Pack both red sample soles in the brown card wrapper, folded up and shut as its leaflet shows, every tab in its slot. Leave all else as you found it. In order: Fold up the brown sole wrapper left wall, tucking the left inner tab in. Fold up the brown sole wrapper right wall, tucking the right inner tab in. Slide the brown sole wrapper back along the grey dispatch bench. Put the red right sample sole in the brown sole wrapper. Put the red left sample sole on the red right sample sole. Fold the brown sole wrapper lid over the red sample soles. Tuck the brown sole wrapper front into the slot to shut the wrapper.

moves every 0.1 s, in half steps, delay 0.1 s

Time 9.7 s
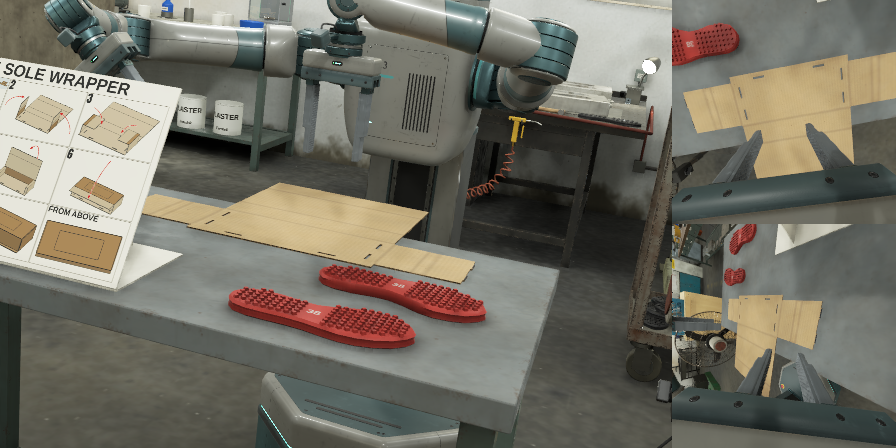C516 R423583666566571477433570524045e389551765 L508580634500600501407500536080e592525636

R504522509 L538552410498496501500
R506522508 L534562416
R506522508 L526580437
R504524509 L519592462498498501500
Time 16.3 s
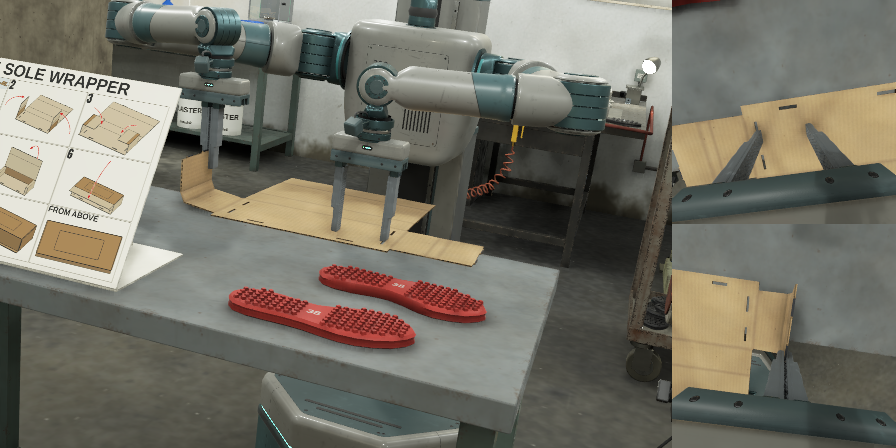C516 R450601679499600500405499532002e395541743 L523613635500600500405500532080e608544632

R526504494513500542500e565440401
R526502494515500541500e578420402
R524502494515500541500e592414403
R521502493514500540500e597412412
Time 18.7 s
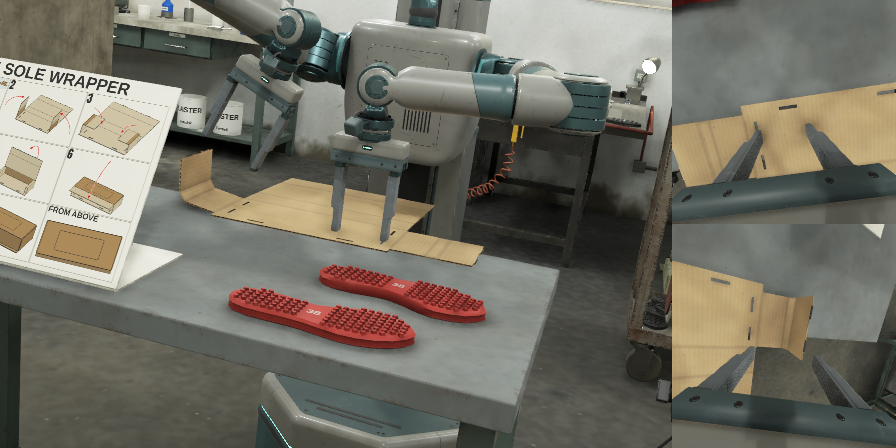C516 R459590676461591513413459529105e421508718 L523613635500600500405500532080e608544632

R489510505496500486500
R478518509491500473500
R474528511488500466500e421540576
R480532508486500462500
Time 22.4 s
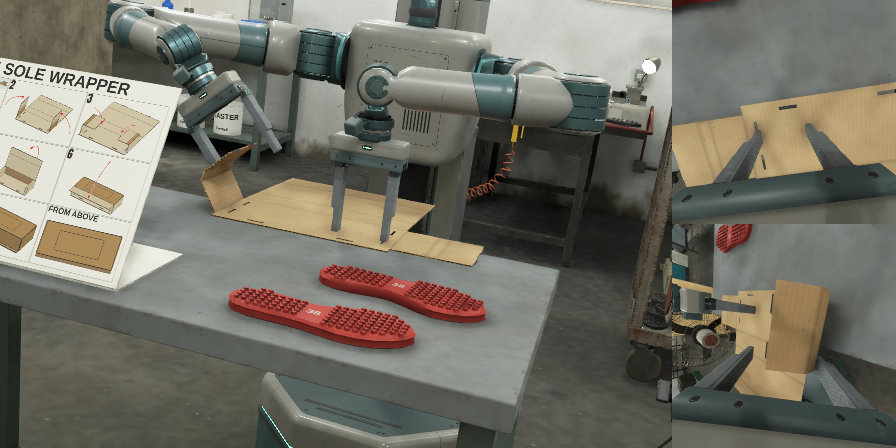C516 R472596672562576480428565524111e390543760 L523613635500600500405500532080e608544632

R509492496498500494470
R500502500
R492510501499500498478
R484522504501500502500
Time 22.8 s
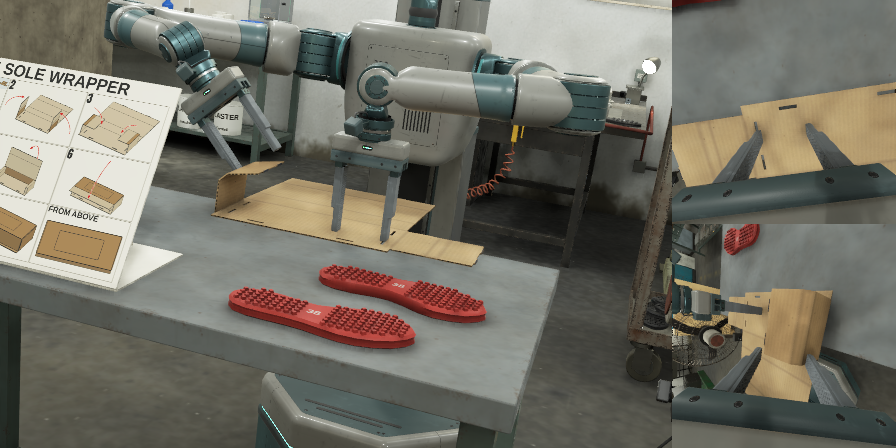C516 R474594671564574479430568523081e390543760 L523613635500600500405500532080e608544632

R479532507502500506500
R477538507504500509500
R477540507505500511500
R481538506505500513500
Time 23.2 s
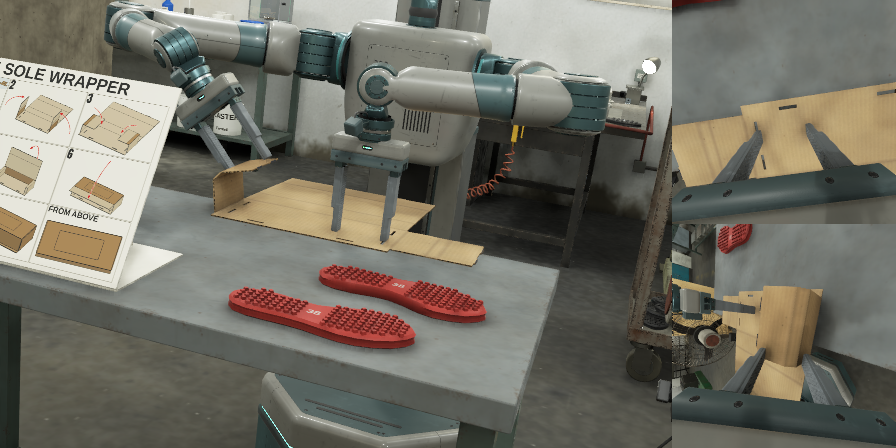C516 R470598673562575479428566524068e389545762 L523613635500600500405500532080e608544632

R485532506505500513500e501494493
R489526505504500516500e505486485
R491520504505500517488
R494514502506500519500
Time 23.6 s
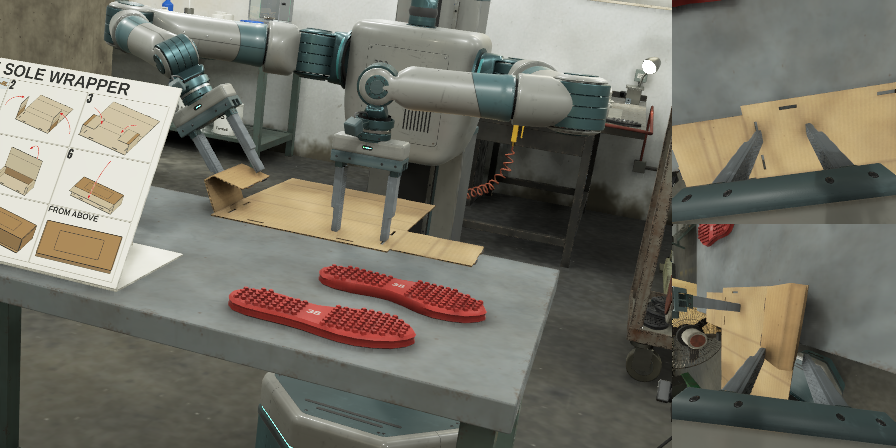C516 R467604674557580481424560526068e390544761 L523613635500600500405500532080e608544632

R494510502507500521484
R497506499507500521500
R499502498507500523490
R504500498509500527490
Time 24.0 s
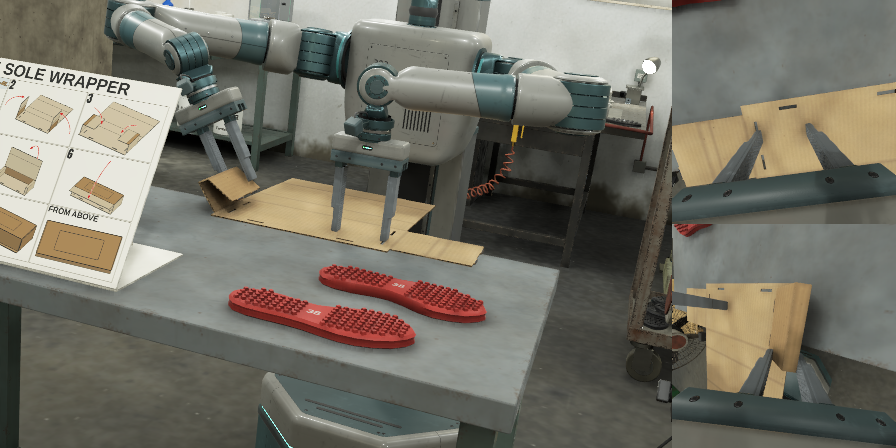C516 R466606674547587484418549528041e391541757 L523613635500600500405500532080e608544632

R507498497511500532490
R509496496510500535490
R509496496511500537490
R507496497511500537500e543448426
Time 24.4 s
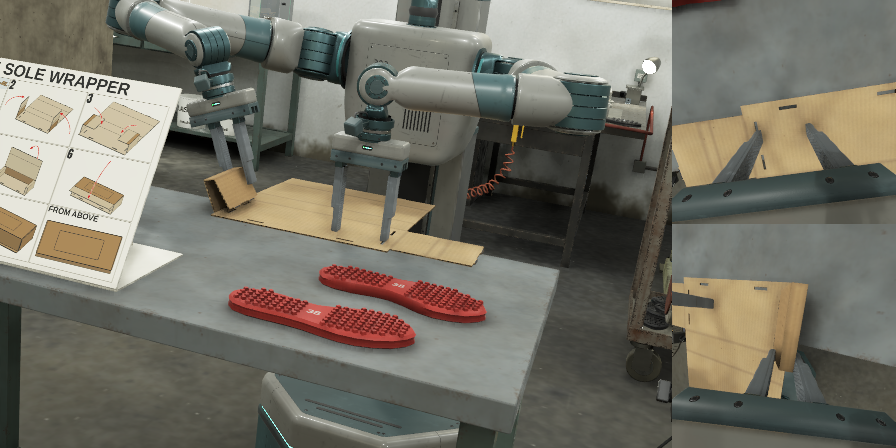C516 R467606674529595490410530530032e396533745 L523613635500600500405500532080e608544632

R507496497513500536500e548448423
R509496496513500536494e551448425
R509496496509500533500
R507502497508500525500
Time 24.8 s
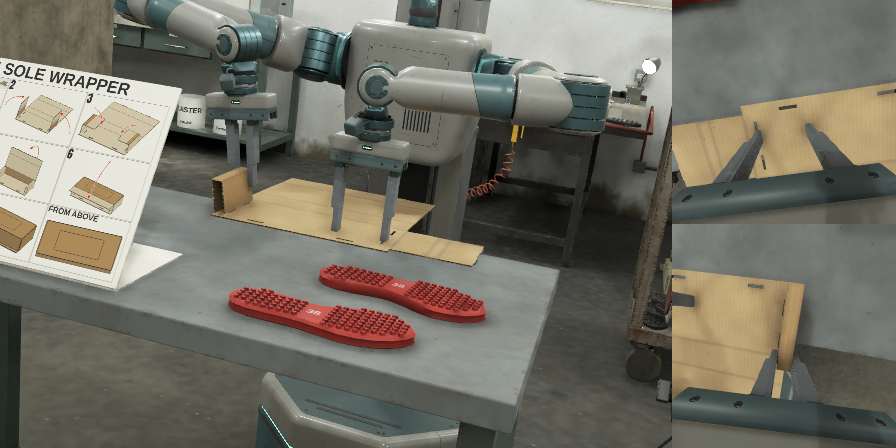C516 R468606673511599497406511532022e402526735 L523613635500600500405500532080e608544632

R504508498
R502514499
R500518500
R502522499
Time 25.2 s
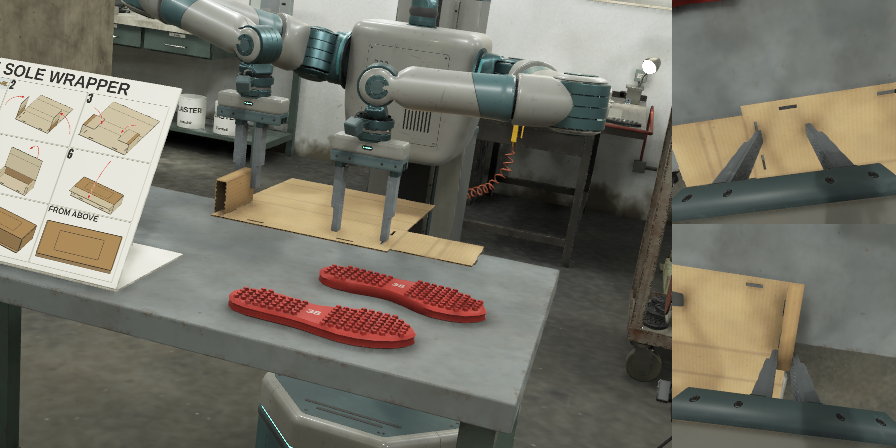C516 R468606673501600500405501532022e406523729 L523613635500600500405500532080e608544632

R504526498501500502510
R506530498
R506532500503500501497
R506514498500500500500
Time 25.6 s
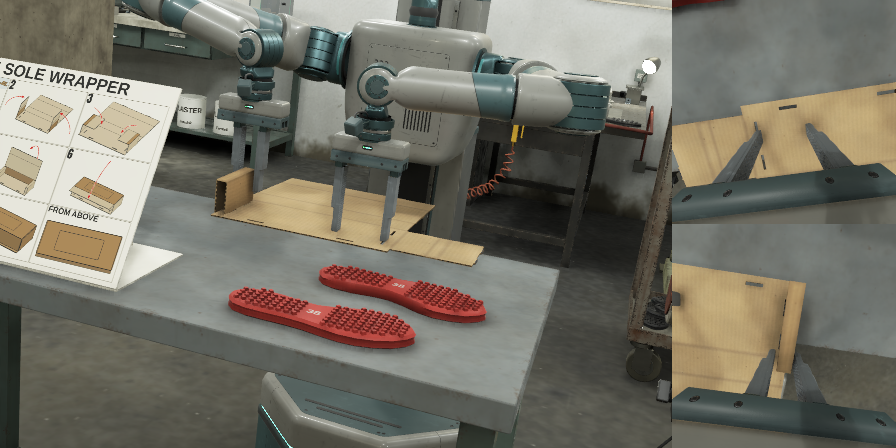C516 R469609673500600500405500532032e407524727 L523613635500600500405500532080e608544632

R506508500
R506508500
R504508500
R503506501
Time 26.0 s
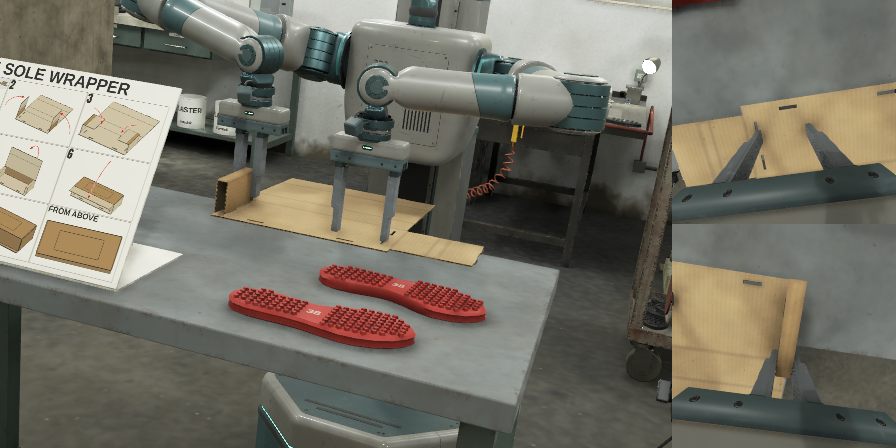C516 R469611673500600500405500532023e407525727 L523613635500600500405500532080e608544632

R501504502500500500521
R501498502
R500488500
R500486500
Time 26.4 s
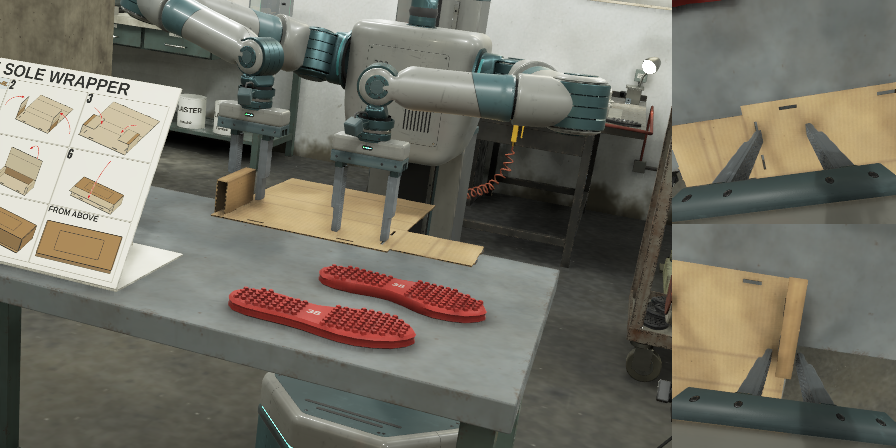C516 R469611673499600500405499532044e407525727 L523613635500600500405500532080e608544632

hold
hold
R502498499
hold
R502492499502500499504 L503526503
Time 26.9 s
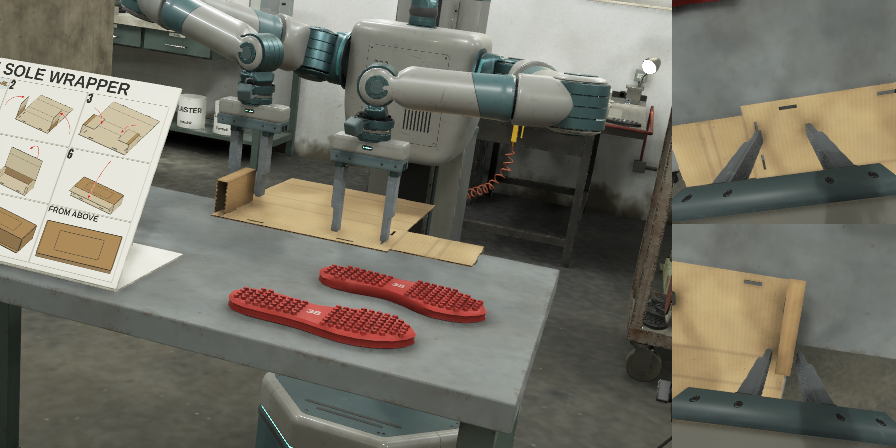C516 R469610673500600500405500532044e407524727 L523613635500600500405500532080e608544632

R500460500 L503520503
R502422495500500500507 L503514503
R510404478e516448502 L503512503
R522412458500500500508e534452477
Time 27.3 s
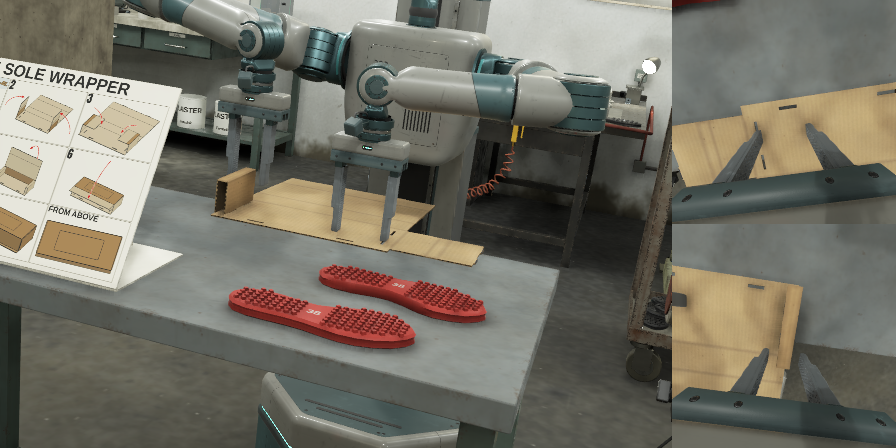C516 R469602673500600500405500532055e407522728 L523613635500600500405500532080e608544632

R536444431e551468446
R546476409500500500507
R550506401
R548530406
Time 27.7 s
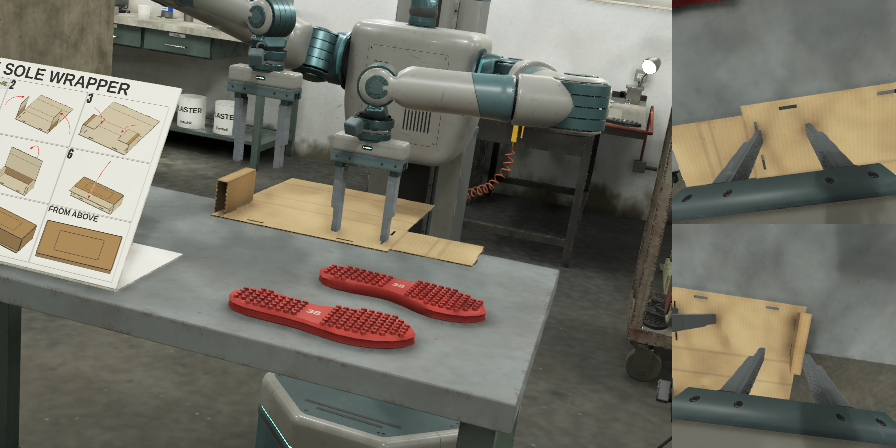C516 R474592660500600501405500532070e414515722 L523613635500600500405500532080e608544632

R533562434
R518588464
R506586489
R502566499
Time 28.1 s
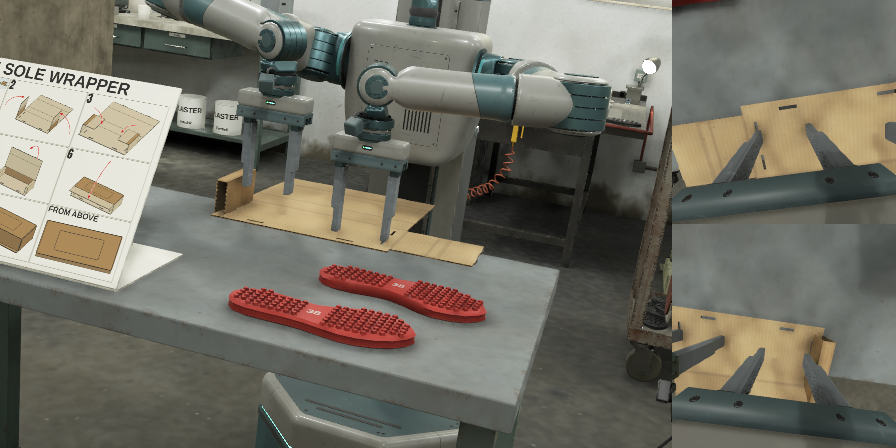C516 R480603649500600501405500532070e422520710 L523613635500600500405500532080e608544632

R501544502
R501534502
R501532502
R501530502 L505506502
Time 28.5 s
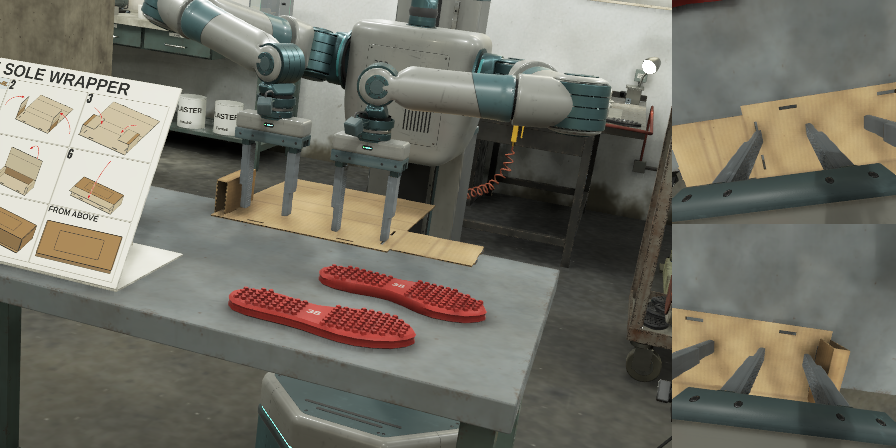C516 R480612649500600500405500532070e422526708 L523613635500600500405500532080e608544632

R501520502 L510472502502500504500
R501512502 L520436502503500507500
L544422501506500519500
L567438505511500530465e631498519
